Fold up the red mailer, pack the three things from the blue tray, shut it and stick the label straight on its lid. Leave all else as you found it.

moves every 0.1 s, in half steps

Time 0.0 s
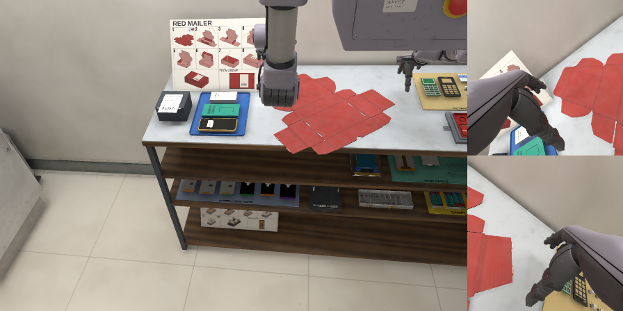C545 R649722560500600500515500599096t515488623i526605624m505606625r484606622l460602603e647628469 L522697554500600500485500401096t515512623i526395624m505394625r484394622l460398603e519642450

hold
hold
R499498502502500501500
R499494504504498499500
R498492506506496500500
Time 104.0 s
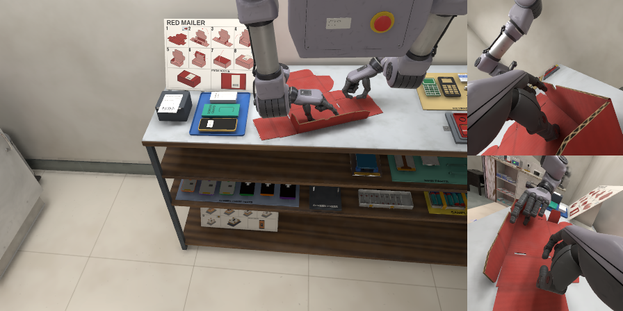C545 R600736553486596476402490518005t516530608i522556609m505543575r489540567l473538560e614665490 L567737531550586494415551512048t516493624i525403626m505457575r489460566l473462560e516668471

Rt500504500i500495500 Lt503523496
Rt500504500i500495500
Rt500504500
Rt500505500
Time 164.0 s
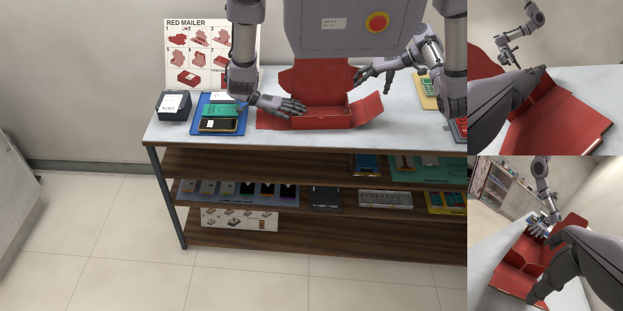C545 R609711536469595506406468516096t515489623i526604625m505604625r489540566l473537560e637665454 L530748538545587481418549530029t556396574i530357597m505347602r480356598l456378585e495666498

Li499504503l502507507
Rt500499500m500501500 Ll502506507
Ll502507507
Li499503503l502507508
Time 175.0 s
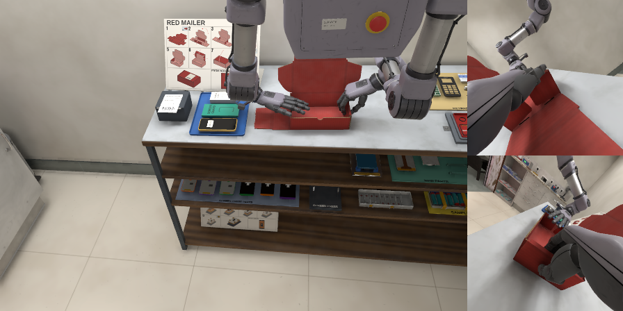C545 R591735533480598502402480509009t514538623i522562624m505562624r488543557l472540552e608668460 L531743537543588479416547528028t556396574i530359599m505347602r480356598l457383592e495667491

Rt501496502i500505502m500501501r500497509l501497508 L496456501506500500500t499500500l500498497
R500502500t501500501i500502501m500499501r500497508l501498507 L494462498507500496500t501500500l499495495
R499506498t501506498i500499499m500496499r500499503l500499503 L492462500507500496500l499494494
R497510495t501511496i500496499r500500497l500500498 L494464500507498496500
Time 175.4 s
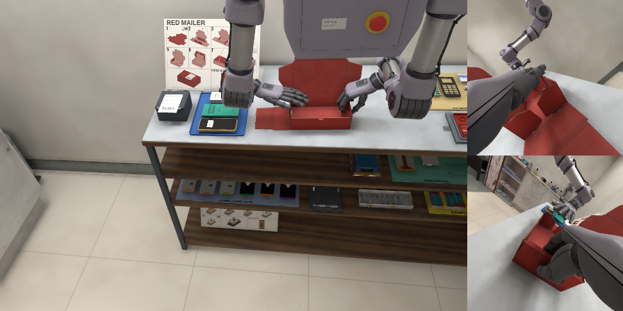C545 R591735534480598503402480509014t515535624i522564625m505563625r489540564l473538558e608668460 L530734537544588484417547530029t556396574i530357597m505347602r480356598l456380587e491668484

R496514493m500495498 L496464501507498496500
R494518490t501508498i500497500m500495499r500500497l500500498 L492464500507500496500t501500500
R492524490r500500497l500500498 L491462502509500498500
R493526488r500501497l500500498 L492464498509500498500
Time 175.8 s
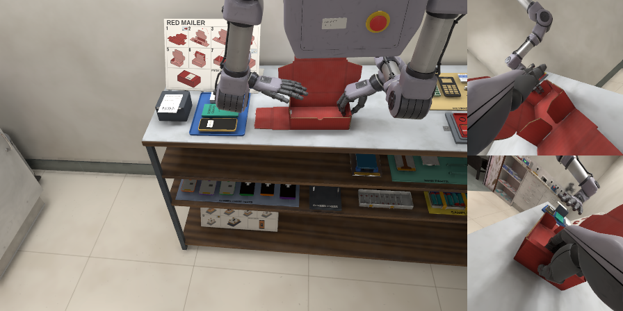C545 R591736533480598504402480509010t515537623i522562624m505561624r488541559l473538555e607668459 L529726538546588490418547533029t557396574i530357597m505347602r480356598l456378585e486667480

R494528484r500501498l500501498 L492466498507500496500
R494530484r500501498l500501498 L493478496t498500500
R494530482t501507498 L497490497502500499500
R494530482t500503499i500500499m500499500r500499501l500499500 Lt499500500
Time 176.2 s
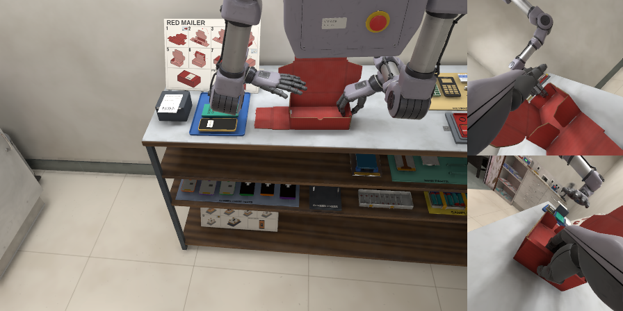C545 R590737534481598505402481508011t515535624i522561624m505560624r488544556l473539553e607668459 L528720539547588493419547534030t558397574i530357597m505347602r480356598l456378585e483666477

Rt500501500i500501500m500501500l500499501
R498522485t500501499 L497502495
R501516488t500501500i500502501m500502500l500500501 Lt498499500
R503506490i500501500 Lt499499500
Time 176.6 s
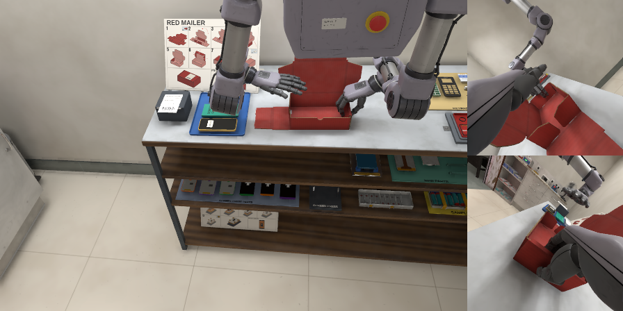C545 R590737534481598505402480508015t514532624i522563624m505562625r488544556l473538554e607668459 L528721539547588493419547535030t556397574i530357597m505347602r480356598l456378585e483666477

R503500495 Lt501500500
R506494500t500502499r500499502
R507488506t501503499m500498499 Lt500500501
hold
